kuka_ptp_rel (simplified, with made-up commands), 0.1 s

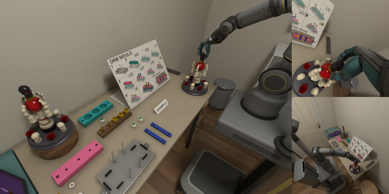R joints 10 -9 -11 131 -21 23 30, 411 -149 1038, 1 2 -100, 83 -56 0, 42, tips 13 12 104, 20 66 105, 5 67 105. Torso joints 579. Base. Camera 139 694 1400, 49 -59 -64, -76 -64 0

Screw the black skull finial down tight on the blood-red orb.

PTP_REL {A1 -6.22, A2 0.50, A3 -8.53, A4 -1.17, A5 12.12, A6 2.41, A7 -19.30}
GRIP(41.9)
